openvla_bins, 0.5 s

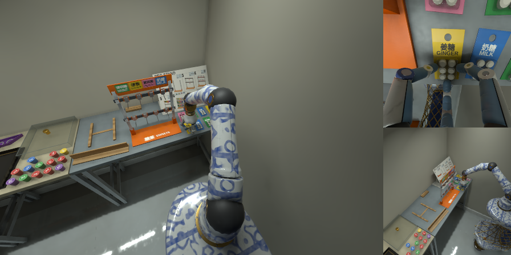R -8 11 958, 0 67 74, 99 9 -8, 39, tips 0 -29 146, 24 15 146, -21 12 145. Base. Head -22 48. Camera 739, 0 -67 -74

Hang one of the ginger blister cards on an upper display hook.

126 105 94 158 99 134 44 128 128 128 128 128 128 128 128 128 128 128 128 128 128
